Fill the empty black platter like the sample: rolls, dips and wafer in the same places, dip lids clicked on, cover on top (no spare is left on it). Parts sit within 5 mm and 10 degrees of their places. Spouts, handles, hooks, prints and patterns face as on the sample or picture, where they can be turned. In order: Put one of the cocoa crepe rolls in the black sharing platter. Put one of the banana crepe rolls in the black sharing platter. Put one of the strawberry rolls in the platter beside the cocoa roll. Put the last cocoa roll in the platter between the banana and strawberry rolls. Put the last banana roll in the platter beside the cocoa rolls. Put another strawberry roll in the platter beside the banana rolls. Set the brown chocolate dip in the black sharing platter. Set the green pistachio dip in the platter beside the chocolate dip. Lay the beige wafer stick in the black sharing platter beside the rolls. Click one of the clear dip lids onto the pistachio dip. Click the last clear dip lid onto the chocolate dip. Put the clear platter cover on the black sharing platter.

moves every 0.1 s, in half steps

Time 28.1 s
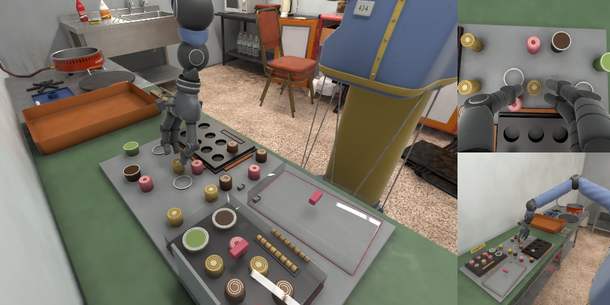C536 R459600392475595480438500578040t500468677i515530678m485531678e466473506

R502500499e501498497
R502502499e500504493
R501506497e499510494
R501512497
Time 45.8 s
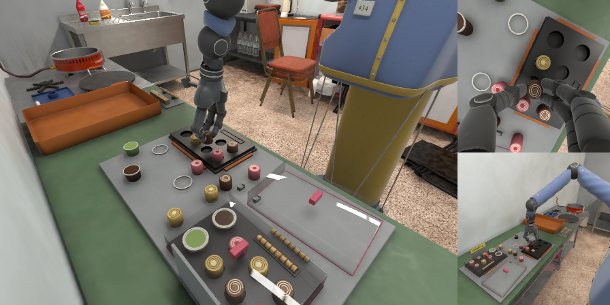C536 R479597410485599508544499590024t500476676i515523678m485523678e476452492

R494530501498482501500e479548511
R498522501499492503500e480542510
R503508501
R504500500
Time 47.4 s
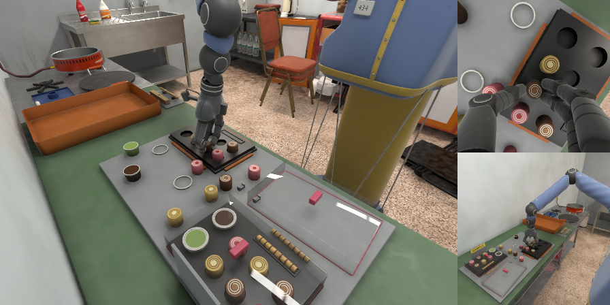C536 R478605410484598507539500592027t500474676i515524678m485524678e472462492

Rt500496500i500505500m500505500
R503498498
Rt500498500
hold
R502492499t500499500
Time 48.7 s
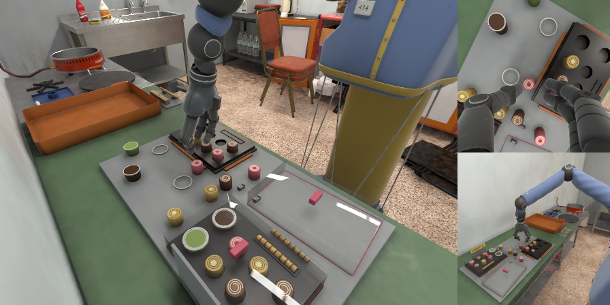C536 R473591389481598510543499590040t500468677i515530678m485530678e480456475

R479498386501506506500e545528390
R479496389501506506500
R480500388502506508500
R481502389501506509500
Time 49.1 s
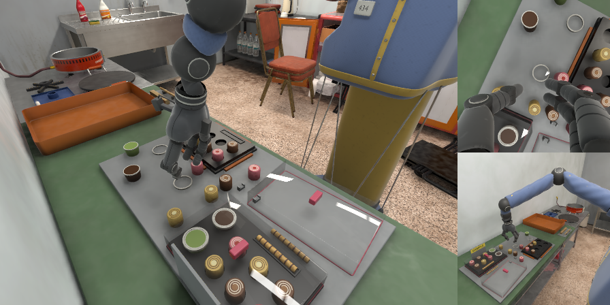C536 R468591365479597513547498588040t500468677i515530678m485530678e491461451

R482508394500504507500
R483520414500504507500
R487538437
R494542464
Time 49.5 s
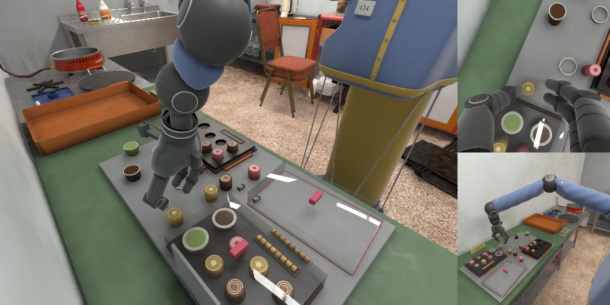C536 R464596346476596515550499586040t500468677i515530678m485530678e502472433

R496532486499500503500
R499516498
R503506501499500503500
hold
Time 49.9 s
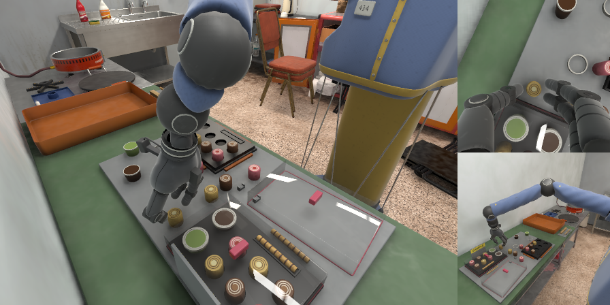C536 R463601344475596515550499586040t500468677i515530678m485530678e504476430

hold
hold
hold
R503502501
R503508501
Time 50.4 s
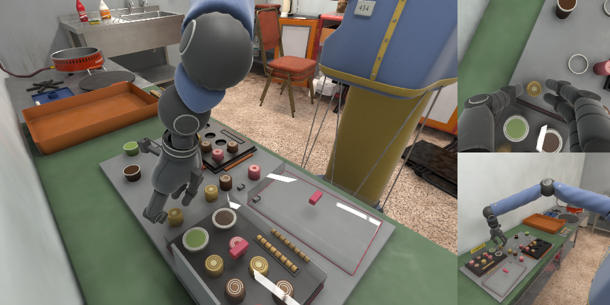C536 R463601344475596515550500586040t500468677i515530678m485530678e504477430

R502512499
R503514498
R503516498t500504500i500496500m500496500
R503516501t500505500i500495500m500495500
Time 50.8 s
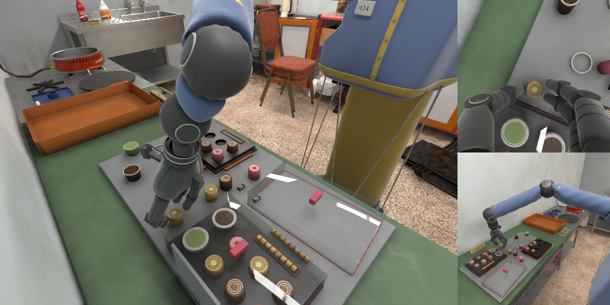C536 R463605343475596515550500586039t500468677i515530678m485530678e504479429

R503512501t500505500m500495500
Rt500505500i500495500m500495500
Rt500505500i500495500m500495500
Rt500505500i500495500m500495500
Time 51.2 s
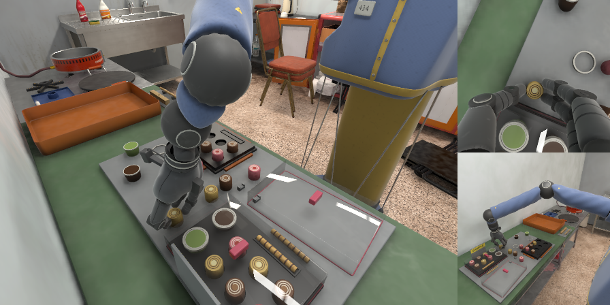C536 R463607343475596515550500586027t500474677i515524678m485525678e504480429

Rt500499500i500495500m500500499
Rt500503499i500498499m500497499
Rt500504498
R503496501t500506498
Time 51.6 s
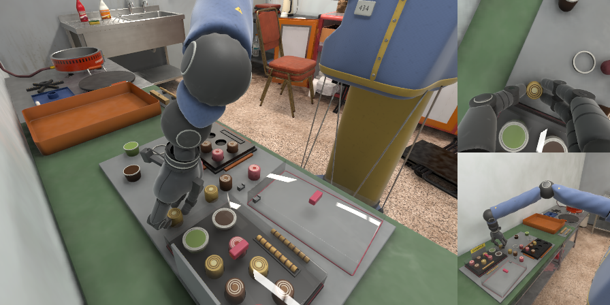C536 R463607343475596515550500586026t500475677i515523678m485524678e504480429

R503488501t500505499
R503476505500498500500t500504499m500497499
R509450518500488500500i500497499m500496499e490456522
R513430537500476500500e477426550
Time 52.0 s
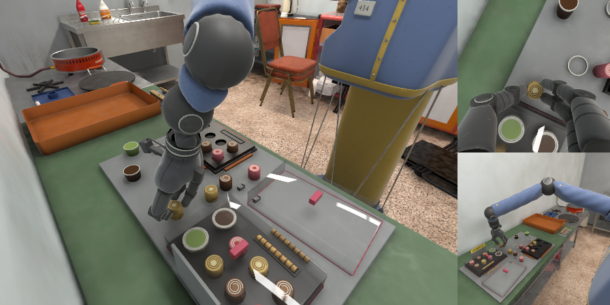C536 R464600346474596513545500589025t500476676i515523678m485524678e502475432

R522430562500460500500e460414576
R529448581500446500500e450416599
R532468598502436499500e447424612
R535488607502430499500e447436620
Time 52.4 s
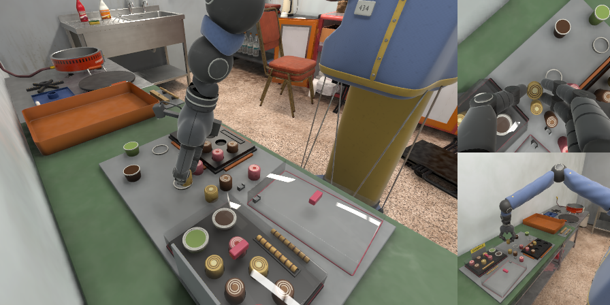C536 R470590364470595501505500600024t500476676i515523678m485523678e493455453

R538498611501428497500e449448623
R538498611501426497500
R538498611501426497500
R538498611502426499500
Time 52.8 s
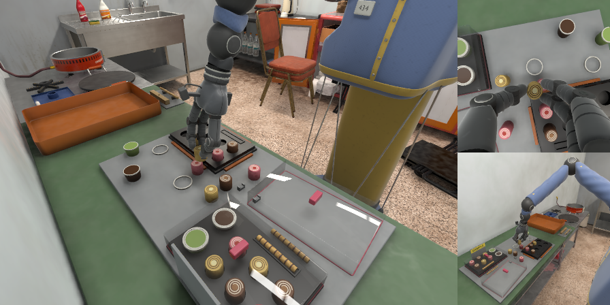C536 R478590387473595485452500588024t500476676i515522678m485523678e483444480

R536498609502426499500e467480633
R536500612501426497500e470488638
R535502607501428497500
R531506601502430499500
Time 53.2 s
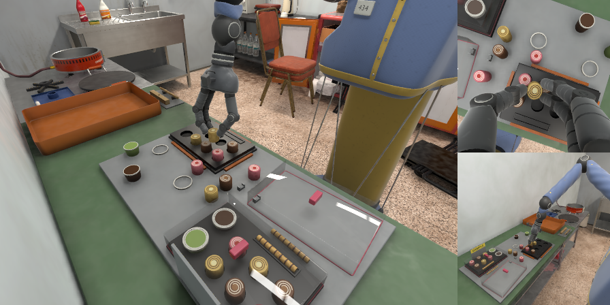C536 R486591410485595474413499550024t500476676i515522678m485523678e477440509

R526524580502442499500e465546615
R519542558501460497500e456586593
R511544533502478499500e461588562
R506530513502490499500e475562532
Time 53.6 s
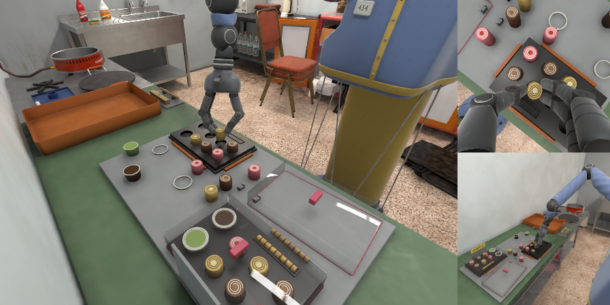C536 R490599421492596471403500525023t500476676i515522678m485523678e470453528

R504514502e487534513
hold
hold
hold
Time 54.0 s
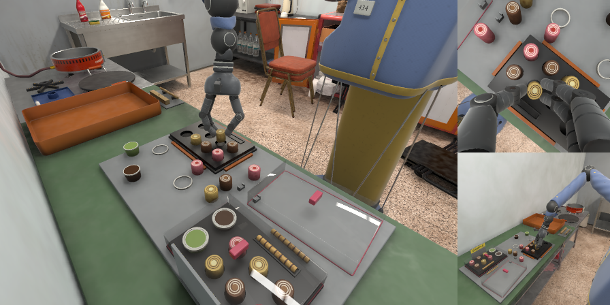C536 R490600421493596472403500525023t500476676i515522678m485523678e469456530

R500498500500502500500e495516508
R502500499500504500500e492526510
R503506498500504500500e489532509
R503508498500504500500e489534509
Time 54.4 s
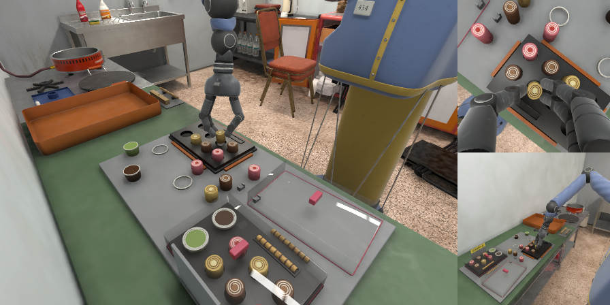C536 R490602421492596472404500527023t500476676i515522678m485523678e467460531

R502512499e489538509
R503514498t500501500i500499500e487540510
R502510499i500499500m500499500e490536511
R502506499t500499500i500501500m500501500e491532512
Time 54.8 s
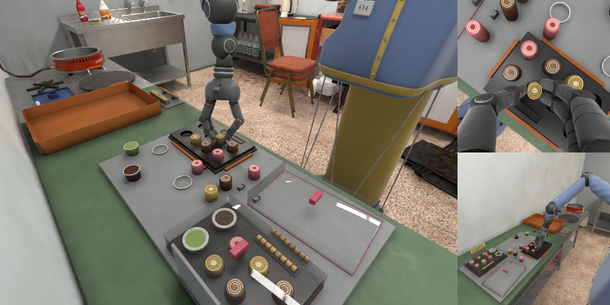C536 R489605421492596472404500528024t500476676i515522678m485523678e465467532

R503502501t500498500i500502500m500503500e495522510
Rt500496500i500504500m500504500
Rt500495500i500505500m500505500
R503498498
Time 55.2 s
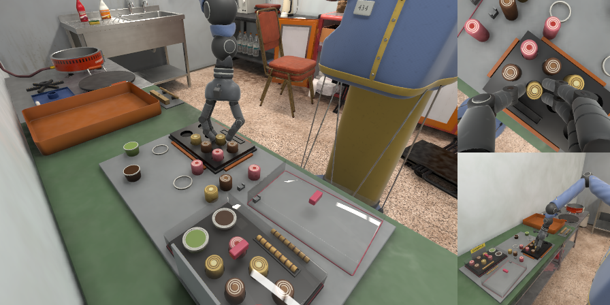C536 R490605421492596472404500528032t500472677i515526678m485527678e465469533

Ri500503500
Rt500499500
R503492501
R503484501i500501500
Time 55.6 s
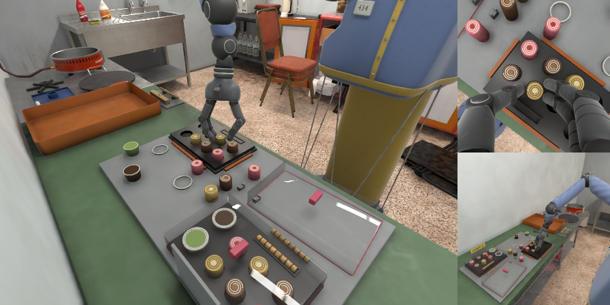C536 R490604421492596472404500528036t500470677i515528678m485529678e465469533

R506470494
R510454487500498500500
R524456466500494500500t500498500i500502500m500502500
R539472441500490500500e505482443
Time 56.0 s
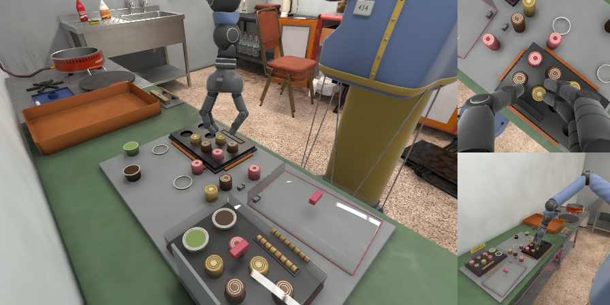C536 R493596416493596471403500525037t500469677i515529678m485529678e466465531

R554488420500486500500t500498500e505490412
R562494403498482501500e509496396
R567498398498480501500e511502395
R569500402498480501500e513508398
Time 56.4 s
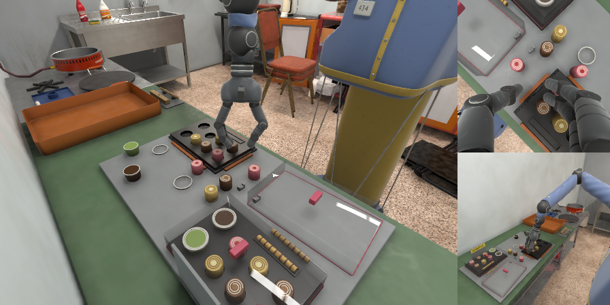C536 R505596395496596471401500512040t500468677i515530678m485531678e468462509

R558504415497484499500e511514415
R545516435497488499500
R528522462
R513518483498498501500
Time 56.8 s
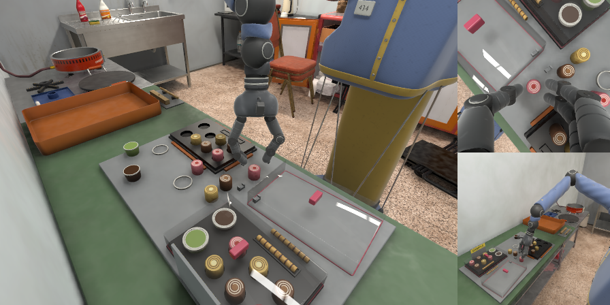C536 R513600383498595470400500505040t500468677i515530678m485531678e470465493

R506510494
hold
hold
hold
R502500499
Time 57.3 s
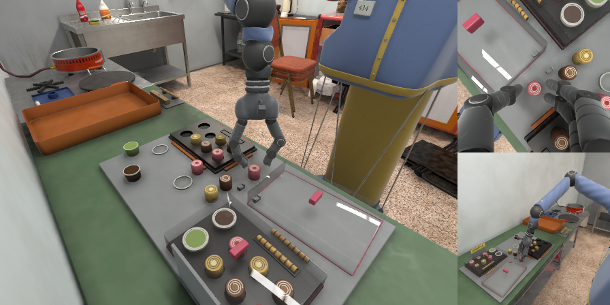C536 R514601382498595469400500504040t500468677i515530678m485531678e470466492

R502502499
R502508499
R502512499
R503518498
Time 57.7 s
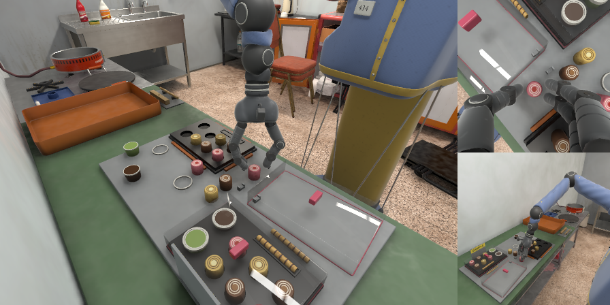C536 R513603382498595469400500504040t500468677i515530678m485531678e470468491

R503520501t500504500i500496500m500495500
R503516501t500505500m500494500
R503510501t500505500i500496500
Rt500505500i500496500m500494500
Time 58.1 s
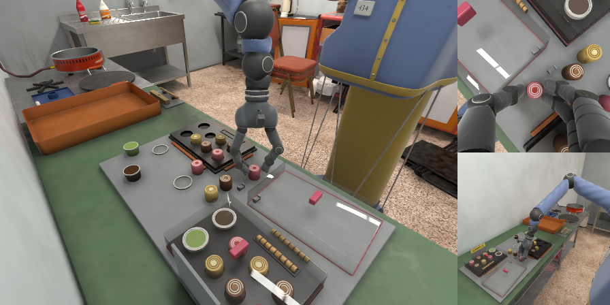C536 R514607382498595469400500504030t500473677i515527678m485525678e470471490

Rt500505500i500496500m500494500
R502498499t500505500i500496500m500494500
Rt500499500i500496500m500499499
Ri500495500m500500499
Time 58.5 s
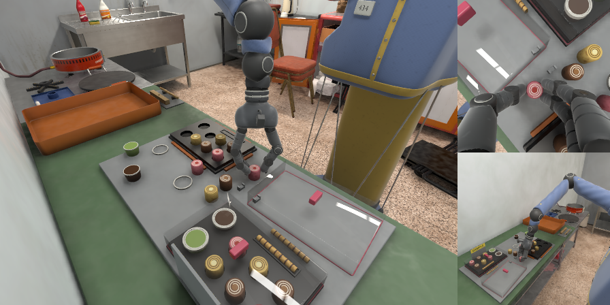C536 R514607382498595469400500504027t500474677i515523678m485523679e470471490

Rt500504499i500499500m500496499
Rt500506498m500495499
hold
R503492501t500505499i500499499
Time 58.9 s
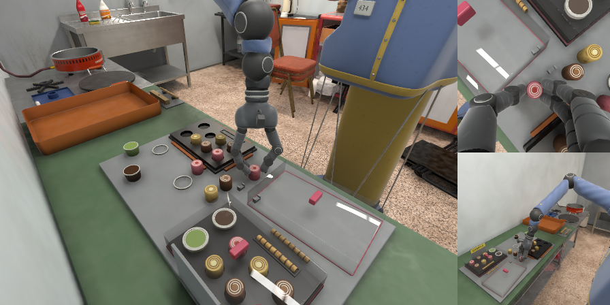C536 R514607382498595469400500504025t500475676i515523678m485523679e470471490

R503484501
R497466507500506500500
R488444519500518500500e501462532
R478436537500534500500e502456541
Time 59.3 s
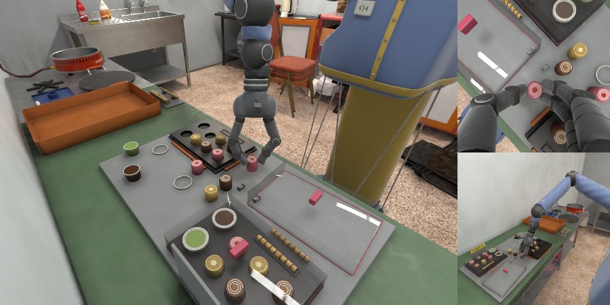C536 R511598385496595469401500514024t500476677i515523678m485522679e470466494

R468448555500550500500e500464547
R459470567500564500500
R451486573500570500500
R448496576503574501500
